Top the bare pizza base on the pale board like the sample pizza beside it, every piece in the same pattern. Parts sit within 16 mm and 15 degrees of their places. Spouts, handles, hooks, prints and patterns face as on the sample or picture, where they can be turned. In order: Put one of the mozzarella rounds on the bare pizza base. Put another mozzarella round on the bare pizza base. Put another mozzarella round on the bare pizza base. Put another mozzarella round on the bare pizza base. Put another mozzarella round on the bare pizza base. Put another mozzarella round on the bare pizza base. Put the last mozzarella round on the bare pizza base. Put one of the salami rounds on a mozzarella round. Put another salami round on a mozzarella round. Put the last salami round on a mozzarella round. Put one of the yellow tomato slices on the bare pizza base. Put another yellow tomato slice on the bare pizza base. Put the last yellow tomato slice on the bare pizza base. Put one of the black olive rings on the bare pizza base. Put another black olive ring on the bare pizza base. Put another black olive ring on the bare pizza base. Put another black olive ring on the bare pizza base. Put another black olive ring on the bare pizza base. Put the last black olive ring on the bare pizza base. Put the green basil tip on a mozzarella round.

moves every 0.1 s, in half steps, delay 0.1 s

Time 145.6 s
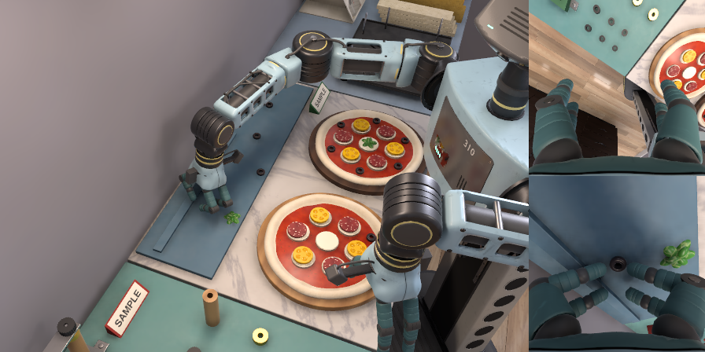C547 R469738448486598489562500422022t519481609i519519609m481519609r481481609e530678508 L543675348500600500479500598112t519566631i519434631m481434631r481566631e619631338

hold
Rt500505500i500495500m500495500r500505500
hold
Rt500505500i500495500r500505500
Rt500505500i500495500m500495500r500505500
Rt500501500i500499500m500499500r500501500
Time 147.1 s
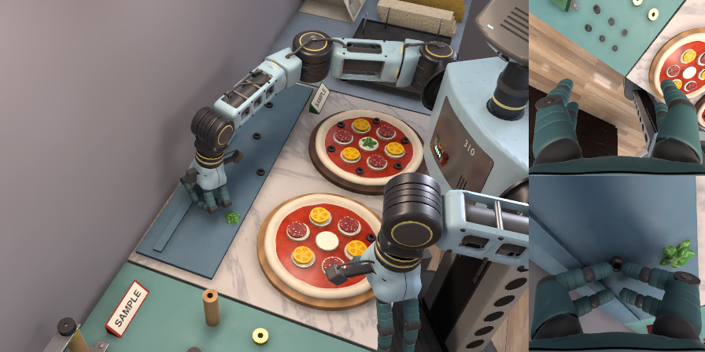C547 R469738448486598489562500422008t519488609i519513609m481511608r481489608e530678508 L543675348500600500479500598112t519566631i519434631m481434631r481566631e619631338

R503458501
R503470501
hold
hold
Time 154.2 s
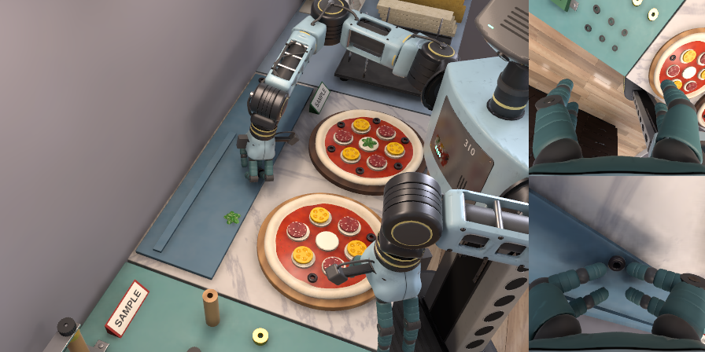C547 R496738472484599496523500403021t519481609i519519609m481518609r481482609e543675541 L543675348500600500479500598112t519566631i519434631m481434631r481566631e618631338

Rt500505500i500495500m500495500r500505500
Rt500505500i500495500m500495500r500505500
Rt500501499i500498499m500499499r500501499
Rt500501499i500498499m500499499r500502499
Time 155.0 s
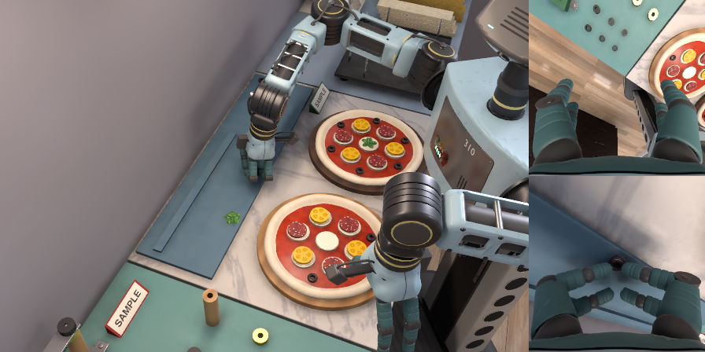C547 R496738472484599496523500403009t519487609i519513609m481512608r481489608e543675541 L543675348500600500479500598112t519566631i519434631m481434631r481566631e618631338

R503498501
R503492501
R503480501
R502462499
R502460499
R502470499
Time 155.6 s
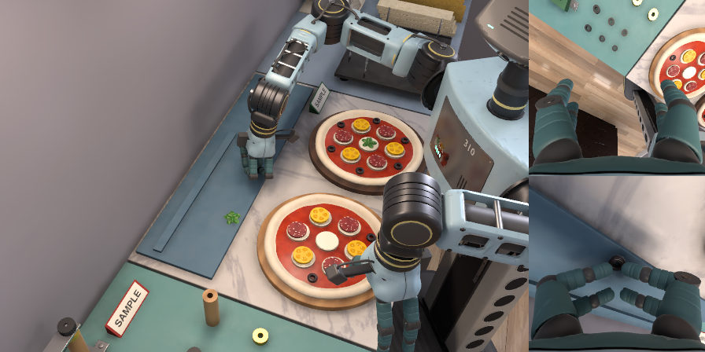C547 R497736472484599496523500403009t519488609i519513609m481511608r481489608e543674541 L543675348500600500479500598112t519566631i519434631m481434631r481566631e618631338

hold
hold
R501498502
hold
R504496499501502502500
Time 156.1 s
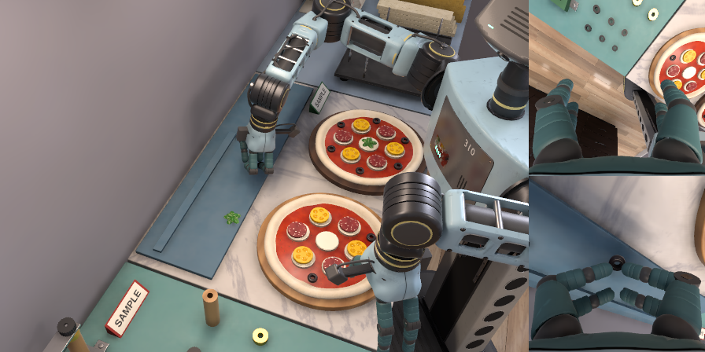C547 R496732472484599496523500403009t519488609i519513609m481511608r481489608e543673541 L543675348500600500479500598112t519566631i519434631m481434631r481566631e618631338

R511488488499508503500
R523478474499514504500e494480487
R539472452500522506500
R555472430502528506500
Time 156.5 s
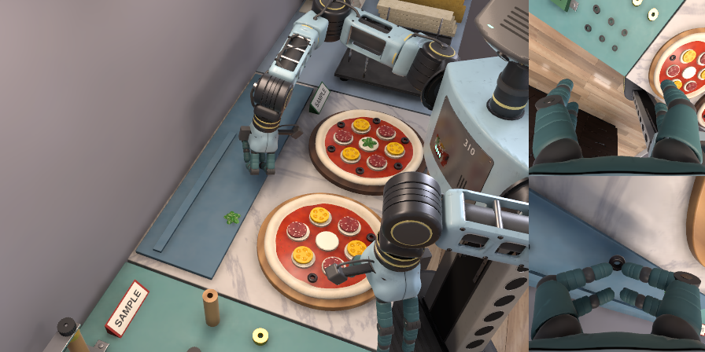C547 R498730470482598497518500402009t519488609i519513609m481511608r481489608e543672540 L543675348500600500479500598112t519566631i519434631m481434631r481566631e618631338

R569478408502532506500
R580484395500532506500
R584490389501532508500
R587494386501532508500e465478383
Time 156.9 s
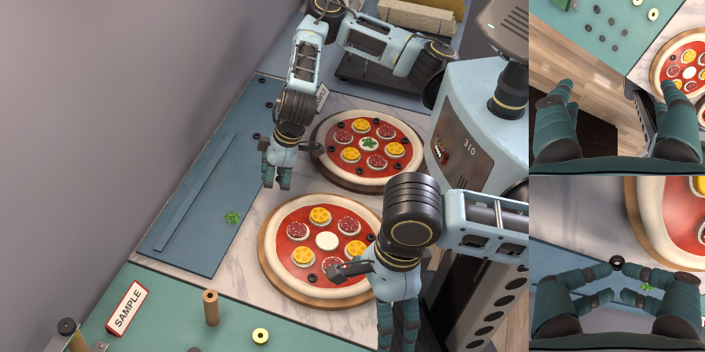C547 R509727455478598501501502400009t519488609i519513609m481511608r481489608e538668531 L543675348500600500479500598112t519566631i519434631m481434631r481566631e618631338

R589496385500532506500e472478373
R589498385500534506500e480480366
R589498385500534506500e490486358
R589498385500534506500e502490355
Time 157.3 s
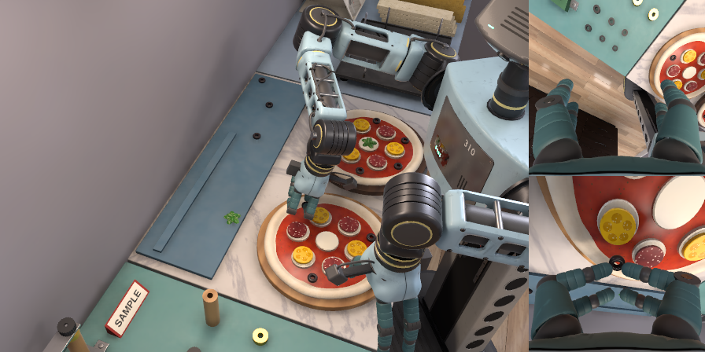C547 R523726436474596507482502402009t519488609i519513609m481511608r481489608e532664511 L543675348500600500479500598112t519566631i519434631m481434631r481566631e618631338

R589498385498532507500
R588498388498532507500
R584502395499532509500
R575506407499532509500
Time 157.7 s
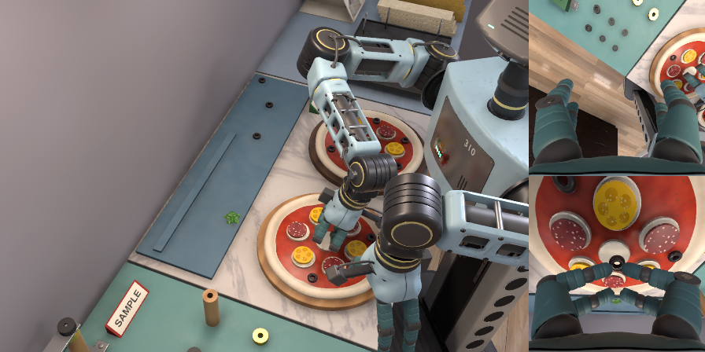C547 R536726417472595513464502407009t519488609i519513609m481511608r481489608e534663487 L543675347500600500479500598112t519566631i519434631m481434631r481566631e618631338

R562514425498530507500
R546522445499526504500
R529530467499516503500
R517534482499508503500
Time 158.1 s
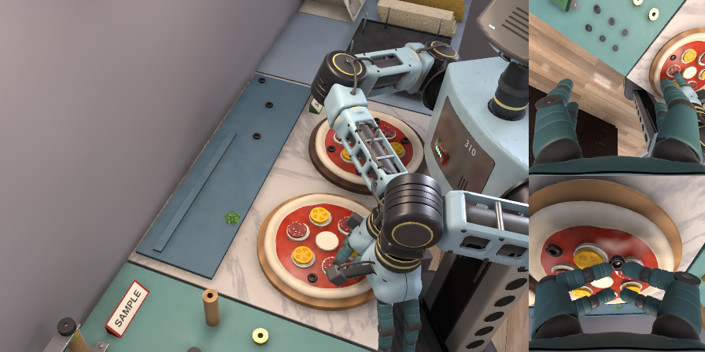C547 R546728405471594518449501414009t519488609i519513609m481511608r481489608e540665469 L543675347500600500479500598112t519566631i519434631m481434631r481566631e618631338

R508530493
R504524499e504506492
R500514500
R501506502
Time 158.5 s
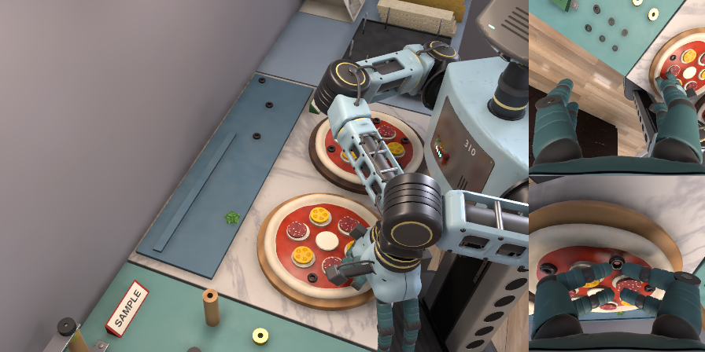C547 R548733403471594518447500415009t519488609i519513609m481511608r481489608e542668465 L543675348500600500479500598112t519566631i519434631m481434631r481566631e618631338

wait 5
R501500504
hold
hold
hold
R501492502t500501499i500498499
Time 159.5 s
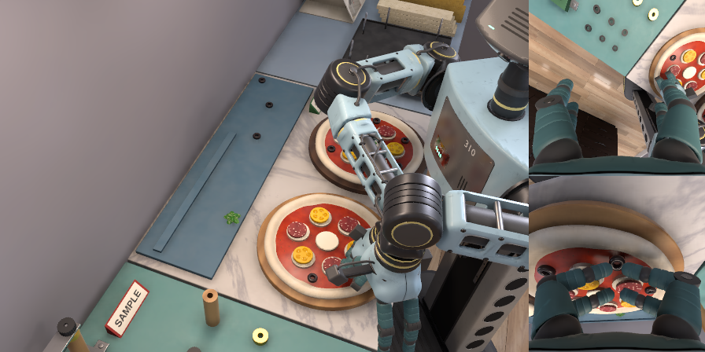C547 R547734403471594518447500415009t519488609i519513609m481511608r481489608e542667465 L543675348500600500479500598112t519566631i519434631m481434631r481566631e618631338

R501484502i500499500
R501474504t500499500i500501500m500501500r500499500
R499468509t500496500i500503500m500504500r500496500
R492466521499498498500t500494500i500506500m500506500r500494500
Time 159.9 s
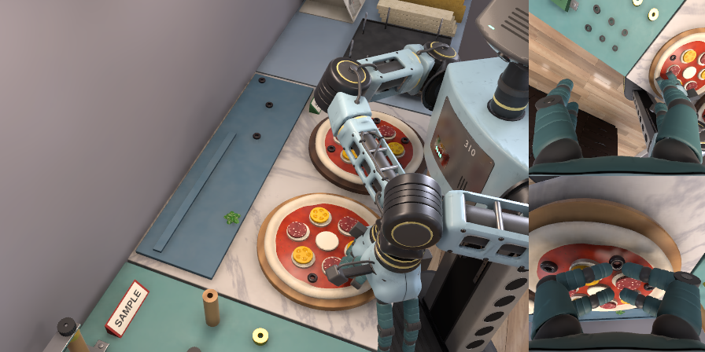C547 R547732403471594518447500415010t519487609i519513609m481512608r481489608e542666465 L543675347500600500479500598112t519566631i519434631m481434631r481566631e618631338

R481468540499496498500t500494500m500506501r500493501
R466474565499494496500
R453482591499492496500
R444490613498492494500e459488620
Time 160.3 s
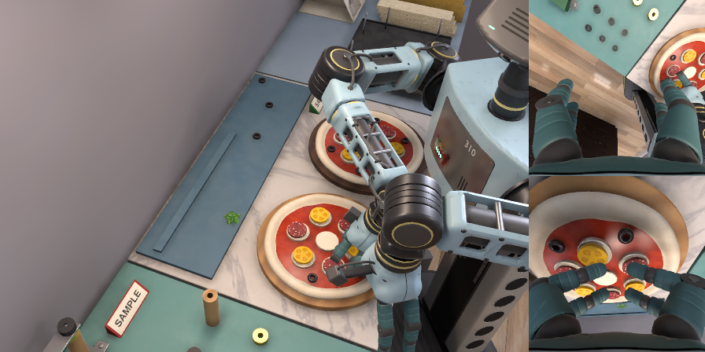C547 R544727410472594516449500414021t519481609i519519610m481518609r481482609e539664472 L543675347500600500479500598112t519566631i519434631m481434631r481566631e618631338

R437496625498492494500m500501500e464492637
R435498632498492494500e474498647
R434500635498492494500e487502649
R434500635500492494500
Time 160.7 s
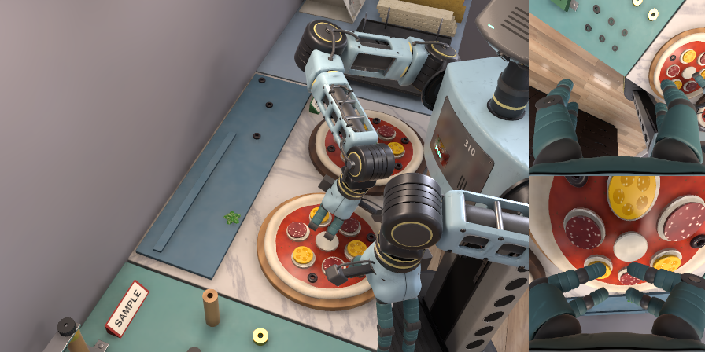C547 R534726429474596513454499411022t519481609i519519610m481519609r481481609e533663493 L543675348500600500479500598112t519566631i519434631m481434631r481566631e618631338

R432502635500492494500
R431502633501492496500
R432502635501492496500
R434500635501492496500e548514630
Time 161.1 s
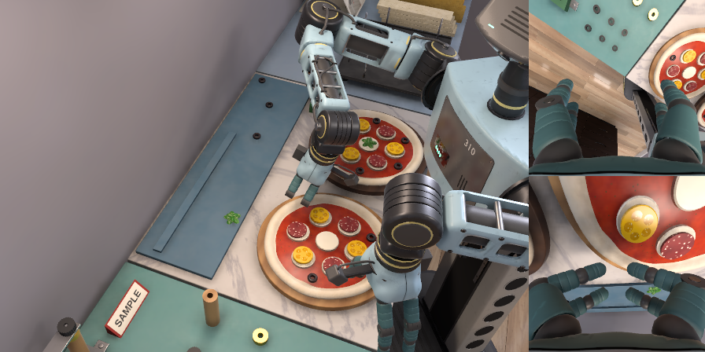C547 R523726451476597511458500409022t519481609i519519610m481519609r481481609e534664518 L543675348500600500479500598112t519566631i519434631m481434631r481566631e618631338

R434500635499492496500
R431500633499492496500
R432502635498492494500
R431502633500492494500
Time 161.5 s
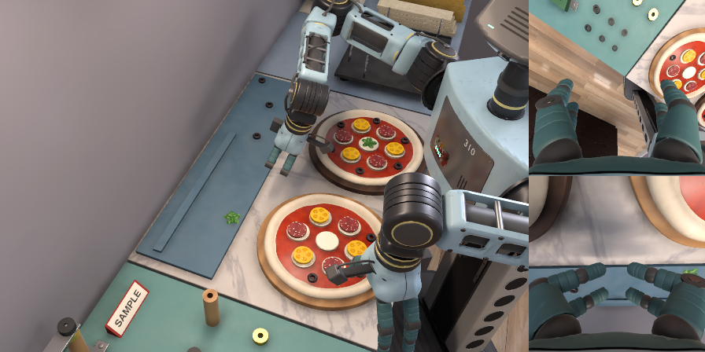C547 R512726472478597508463500407022t519481609i519519610m481519609r481481609e543667539 L543675348500600500479500598112t519566631i519434631m481434631r481566631e618631338

R433504633501492496500
R436518628501492496500
R441534618499492496500e549520547
R450544600499492496500
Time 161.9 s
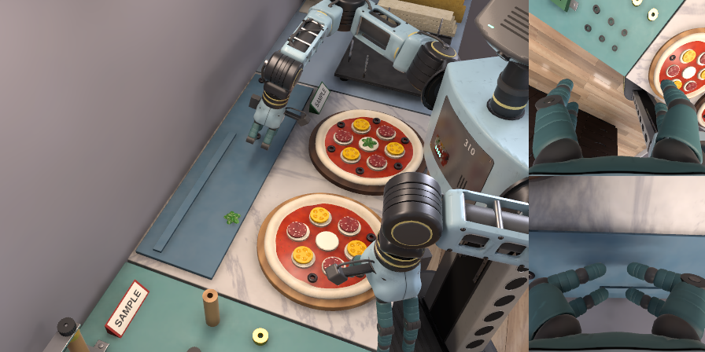C547 R501728493481598506467500406022t519481609i519519610m481519609r481481609e553672552 L543675348500600500479500598112t519566631i519434631m481434631r481566631e618631338

R461542580499494496500
R473534555
R484526535500496500500
R492516520
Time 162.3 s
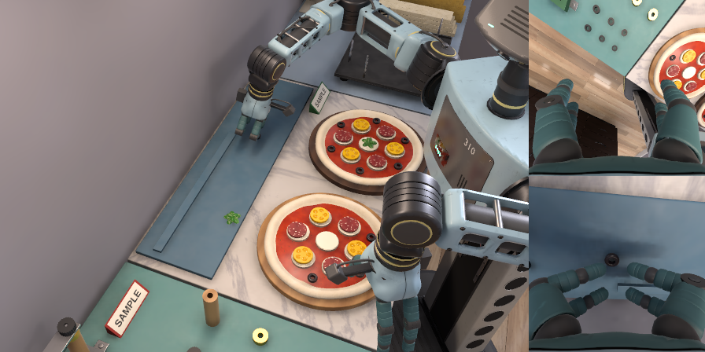C547 R495735505483599504470499405022t519481609i519519610m481519609r481481609e558675557 L543675348500600500479500598112t519566631i519434631m481434631r481566631e618631338

hold
hold
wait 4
R503498497
hold
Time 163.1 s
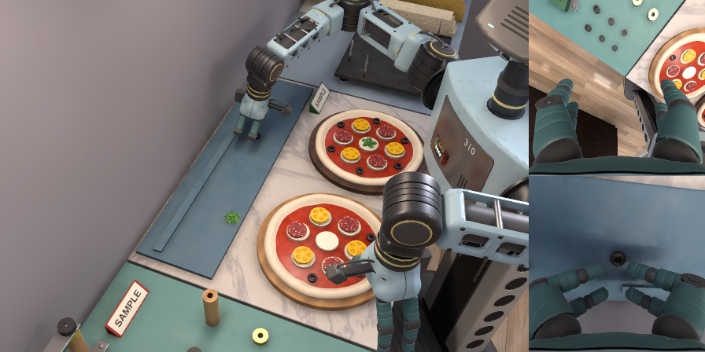C547 R494736507483598504471499404022t519481609i519519610m481519609r481481609e559676557 L543675348500600500479500598112t519566631i519434631m481434631r481566631e618631338

hold
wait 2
R502508499
R502516499
R502516499
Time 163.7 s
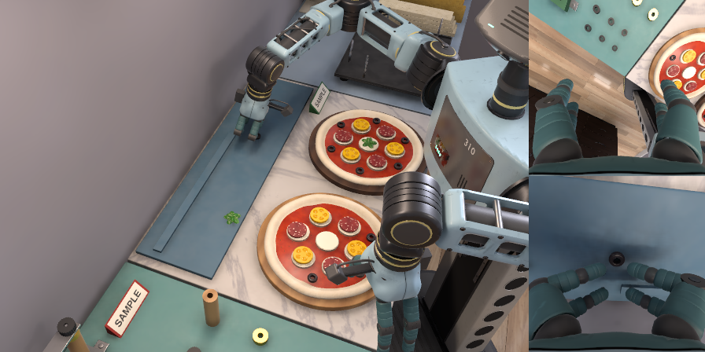C547 R494736507483598504471499404022t519481609i519519610m481519609r481481609e559676557 L543675348500600500479500598112t519566631i519434631m481434631r481566631e618631338

hold
hold
hold
hold
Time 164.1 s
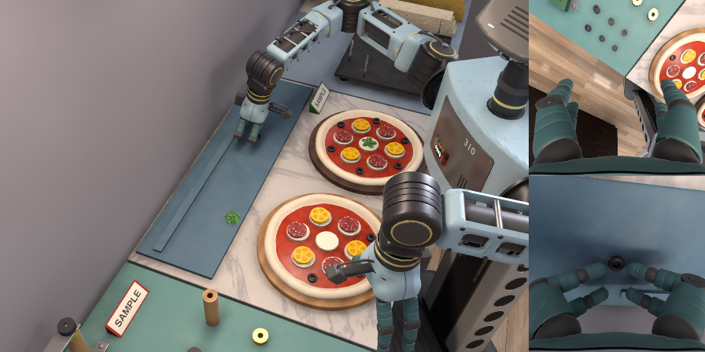C547 R494738507483598504471499404022t519481609i519519610m481519609r481481609e558676557 L543675348500600500479500598112t519566631i519434631m481434631r481566631e618631338

Rt500505500i500494499m500495500r500505500
hold
Rt500505500r500505500
Rt500505500i500495500m500495500r500505500
Rt500501500i500499500m500499500r500501500
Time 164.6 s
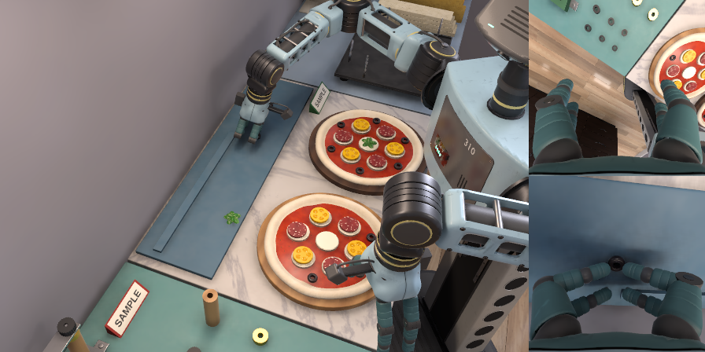C547 R494738507483598504471499404012t519486609i519514609m481514609r481486609e558676557 L543675348500600500479500598112t519566631i519434631m481434631r481566631e618631338

Rt500501499i500498499m500498499r500502499
Rt500501499i500498499m500498499r500502499
hold
Rm500499500
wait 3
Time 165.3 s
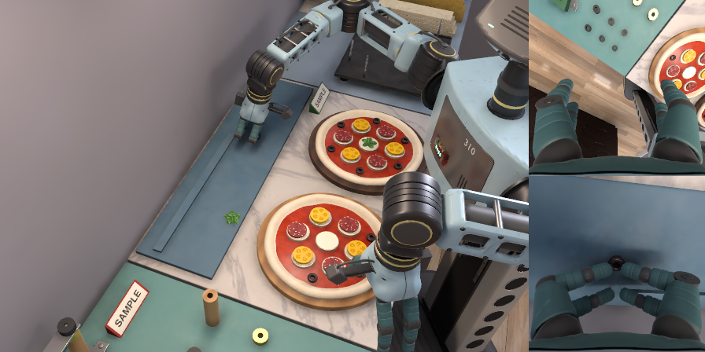C547 R494738507483598504471499404008t519487609i519512609m481511608r481489608e558676557 L543675348500600500479500598112t519566631i519434631m481434631r481566631e618631338

R502496499
R502492499
R502480499
R502464499
R503460501
R503470501
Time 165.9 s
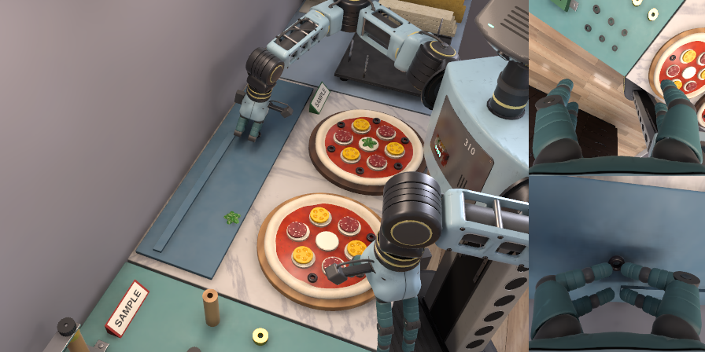C547 R494736506483598504471499404008t519488609i519512609m481511608r481489608e559676557 L543675348500600500479500598112t519566631i519434631m481434631r481566631e618631338

hold
hold
R502498499
hold
R503496497
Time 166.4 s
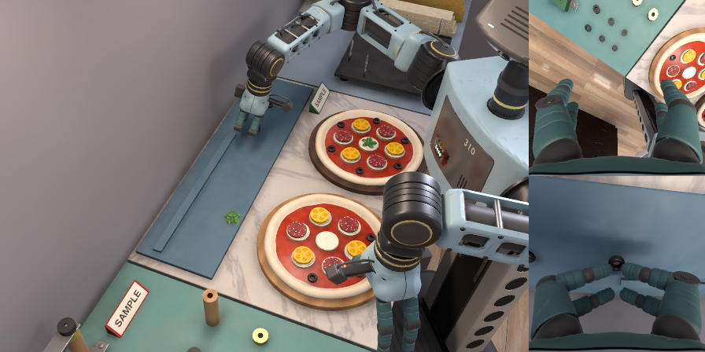C547 R494732507483598504471499404008t519488609i519512609m481511608r481489608e559675557 L543675348500600500479500598112t519566631i519434631m481434631r481566631e618631338

R505488484500498500500
R507478464500496500500
R512472433500492500500
R516472407500490500500
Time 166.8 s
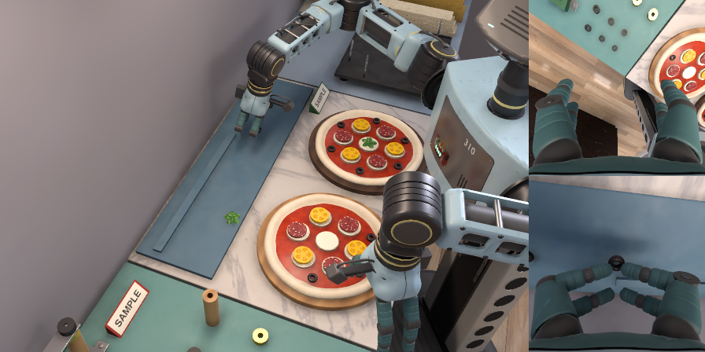C547 R494730503483598504473499404008t519488609i519512609m481511608r481489608e558674556 L543675348500600500479500598112t519566631i519434631m481434631r481566631e618631338

R520478380500490500500e441472441
R523486362500490500500
R524492354500490500500
R526496351500488500500
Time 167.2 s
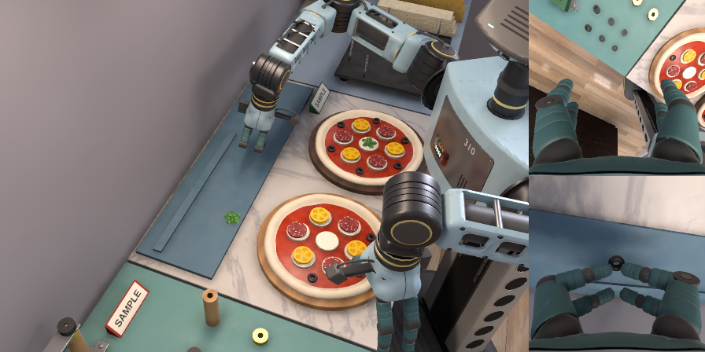C547 R497727484483598504478500402008t519488609i519512609m481511608r481489608e549671548 L543675348500600500479500598112t519566631i519434631m481434631r481566631e618631338

R528498350500488500500
R528498350498488501500e443484388
R527498348498488501500e449488382
R527498348498488501500e458490377
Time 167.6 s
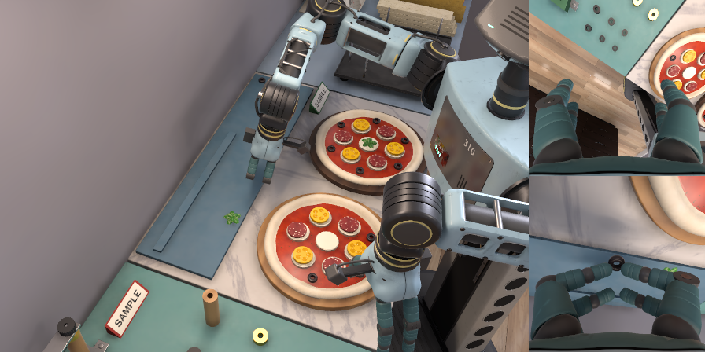C547 R501727460483598504484501401008t519488609i519512609m481511608r481489608e538668532 L543675348500600500479500598112t519566631i519434631m481434631r481566631e618631338

R527498348497488499500e467494370
R526500353497490499500e477498369
R525504362498490501500e487502376
R523508375496490501500e495508386
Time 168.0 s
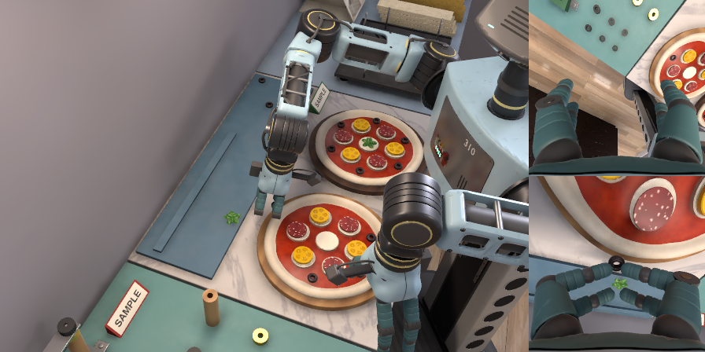C547 R505727435483599503490501400008t519488609i519512609m481511608r481489608e532666511 L543675348500600500479500598112t519566631i519434631m481434631r481566631e618631338

R518516400496490501500
R514522426496490501500
R509530455
R505534475
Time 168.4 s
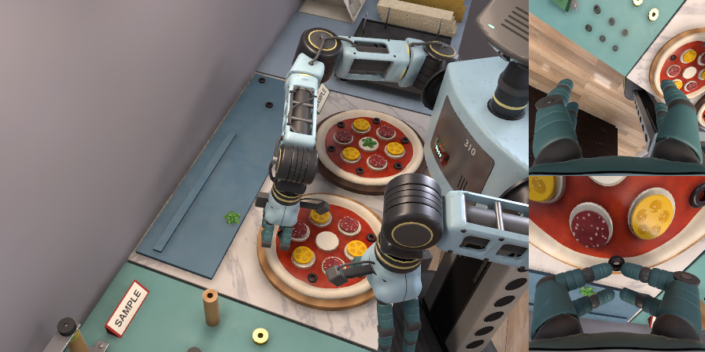C547 R508729418483599501496500400008t519488609i519512609m481511608r481489608e531668494 L543675347500600500479500598112t519566631i519434631m481434631r481566631e619631338

R503532489
R501524497
R503514501
hold
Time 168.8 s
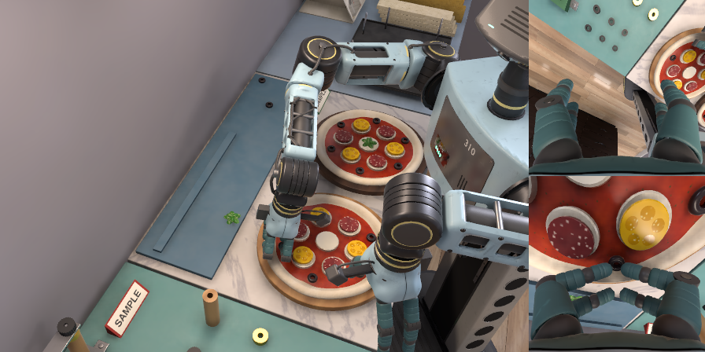C547 R508735416483599500497500400008t519488609i519512609m481511608r481489608e531671491 L543675348500600500479500598112t519566631i519434631m481434631r481566631e618631338

hold
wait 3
R499500504
hold
hold
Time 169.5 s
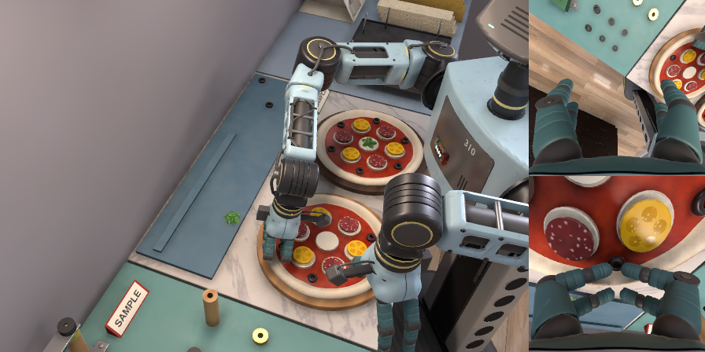C547 R508735416483598500497499400008t519488609i519512609m481511608r481489608e531671491 L543675347500600500479500598112t519566631i519434631m481434631r481566631e618631338

R501498504
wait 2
R501492502
R501484502t500500501i500500501
R501474504t500498500i500502500m500502500r500498500
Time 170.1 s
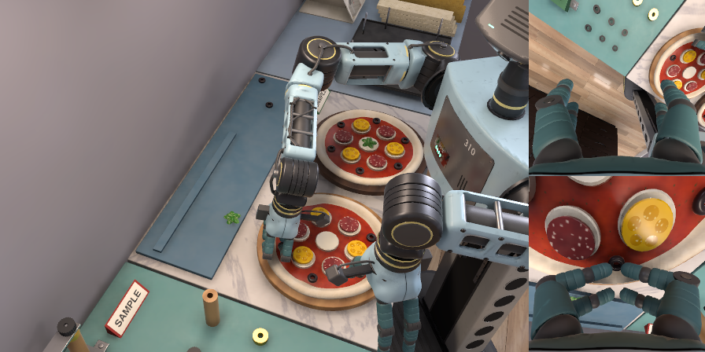C547 R508735416483598500497499400008t519488609i519512609m481511608r481489608e531671491 L543675348500600500479500598112t519566631i519434631m481434631r481566631e618631338

R502468508t500495500i500505500m500505500r500495500
R501466523500502500500t500494500i500506500m500507501r500492501
R499468542500506500500i500505500
R497474570500508500500e499480561
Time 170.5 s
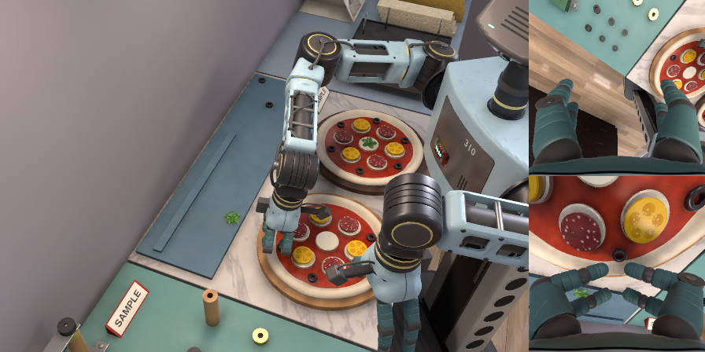C547 R508730418482598500496499400018t519483609i519517609m481516609r481484609e531669493 L543675347500600500479500598112t519566631i519434631m481434631r481566631e618631338

R496480598502510499500m500502500
R497488621502510499500
R495494634502510499500m500501500
R495498640502510499500
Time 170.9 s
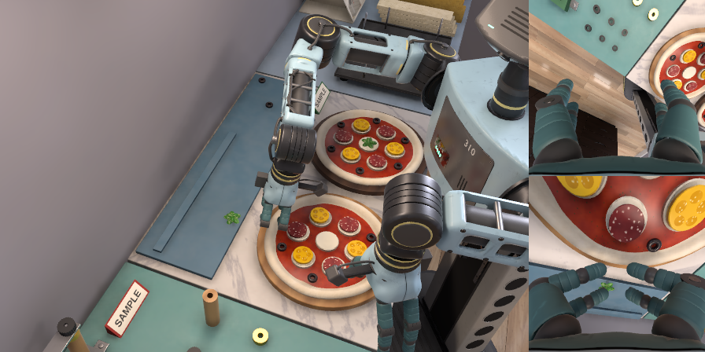C547 R507727433482598501491499400021t519481609i519519609m481518609r481481609e531666505 L543675348500600500479500598112t519566631i519434631m481434631r481566631e618631338

R495500642502510499500e530500621
R495500642502512499500
R495500642501512497500
R495500642501512497500
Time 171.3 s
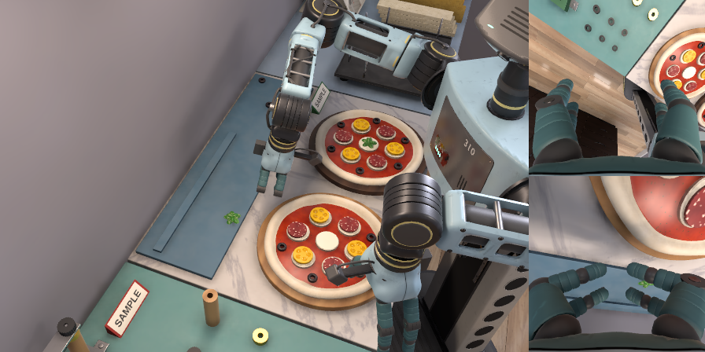C547 R506726456482598502486499401021t519481609i519519609m481519609r481481609e536667526 L543675348500600500479500598112t519566631i519434631m481434631r481566631e618631338

R495500642501510497500
R495500642502510499500
R495500642502510499500e576518593
R495502642502512499500e579520584
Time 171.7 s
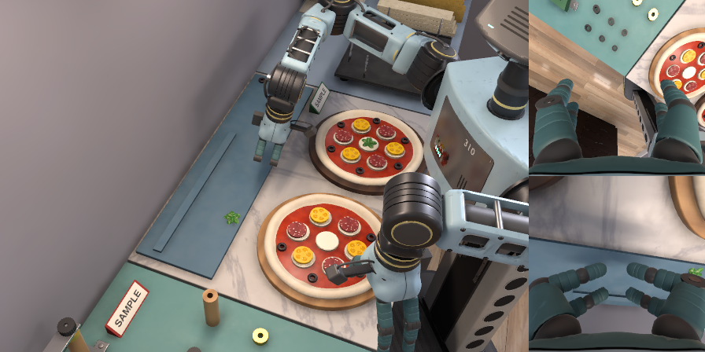C547 R505727479483598503480499402021t519481609i519519609m481519609r481481609e546670544 L543675348500600500479500598112t519566631i519434631m481434631r481566631e618631338

R495502642502512499500e583520576
R495502642502512499500
R495500642502510499500
R495500642502510499500
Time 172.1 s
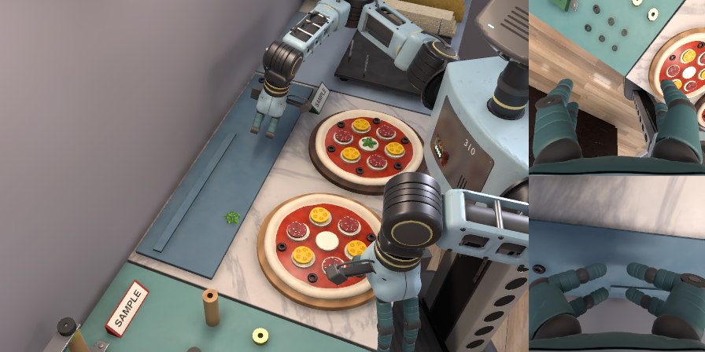C547 R504727501483599504474499404021t519481609i519519609m481519609r481481609e560673558 L543675348500600500479500598112t519566631i519434631m481434631r481566631e618631338

R495502640502510499500
R495518634503512501500
R496534625503512501500
R498542606503510501500
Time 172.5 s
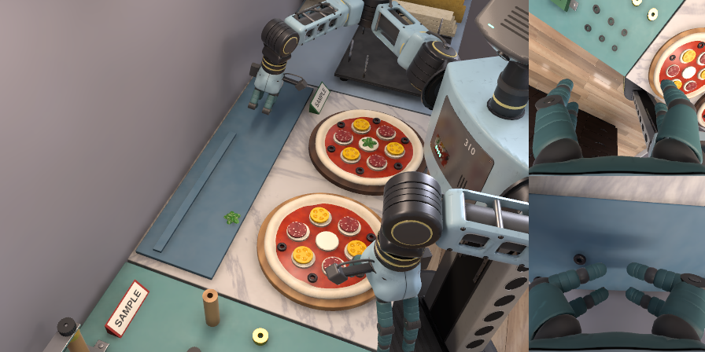C547 R503728524483599505468499405021t519481609i519519609m481519609r481481609e573678565 L543675348500600500479500598112t519566631i519434631m481434631r481566631e618631338

R500540584502510499500
R500534559
R500526538
R500516519
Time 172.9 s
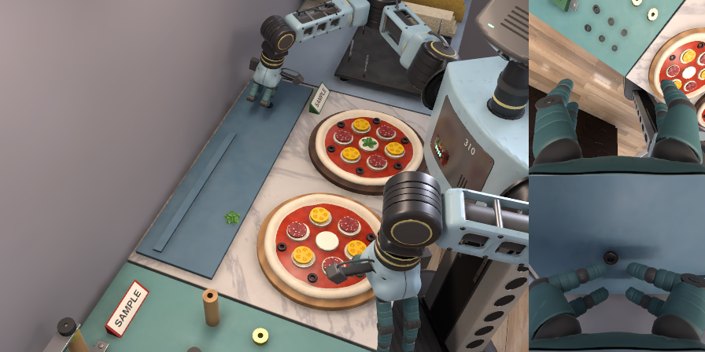C547 R502735537484599506464499407021t519481609i519519609m481519609r481481609e580681567 L543675348500600500479500598112t519566631i519434631m481434631r481566631e618631338

hold
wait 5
R503498497
hold
hold
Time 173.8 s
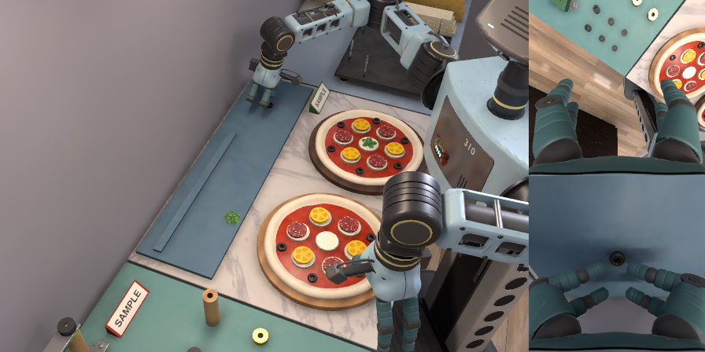C547 R502736539484599506463500407021t519481609i519519609m481519609r481481609e581681568 L543675348500600500479500598112t519566631i519434631m481434631r481566631e618631338

hold
R502508499
R502516499
hold
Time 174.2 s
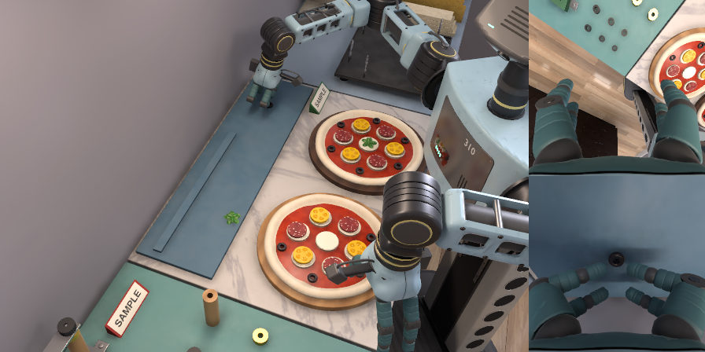C547 R502737538484599506463500407021t519481609i519519609m481519609r481481609e581681568 L543675348500600500479500598112t519566631i519434631m481434631r481566631e618631338

hold
R504502499
hold
hold
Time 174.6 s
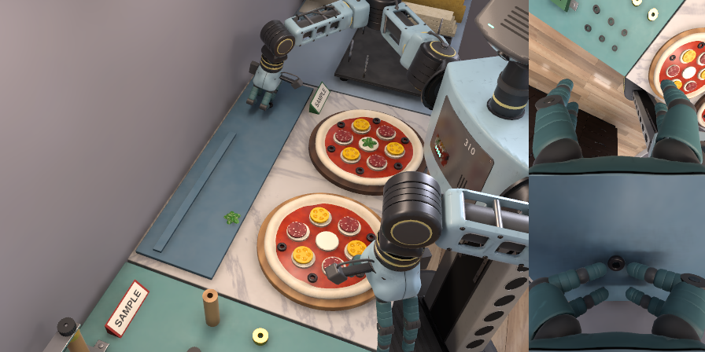C547 R502738538484599506463500407021t519481609i519519609m481519609r481481609e581681568 L543675348500600500479500598112t519566631i519434631m481434631r481566631e618631338

hold
Rt500505500i500495500m500495500r500505500
hold
Rt500505500i500495500m500495500r500505500
Rt500505500i500495500m500495500r500505500
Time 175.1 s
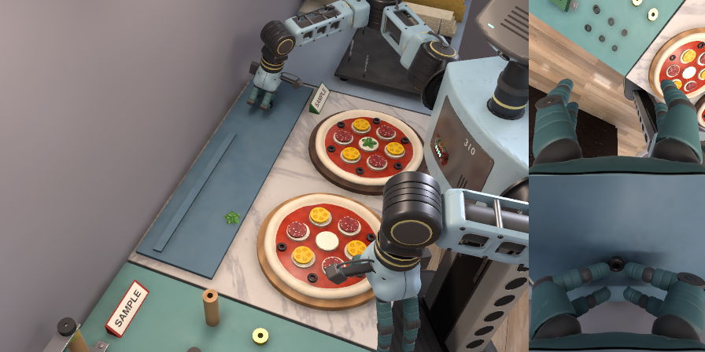C547 R503738538484599506463500407013t519485609i519515609m481515609r481485609e581681568 L543675348500600500479500598112t519566631i519434631m481434631r481566631e618631338

Rt500501500i500499500m500499500r500501500
Rt500501499i500498499m500498499r500502499
Rt500502499i500497499r500502499
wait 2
Rm500499500
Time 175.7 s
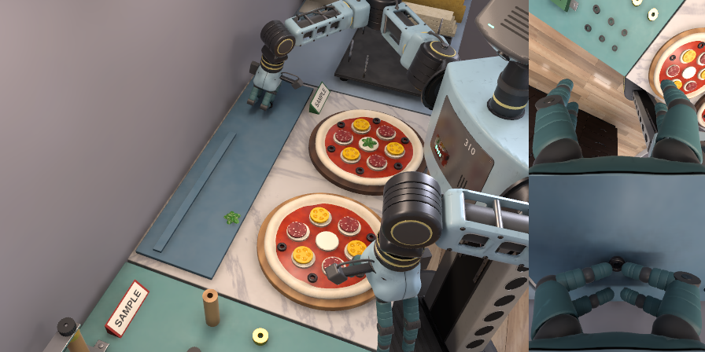C547 R503738538484599506463500407009t519488609i519513609m481512608r481489608e581681568 L543675348500600500479500598112t519566631i519434631m481434631r481566631e618631338

R502498499
R500492500
R500480500
R503462501
R502460499
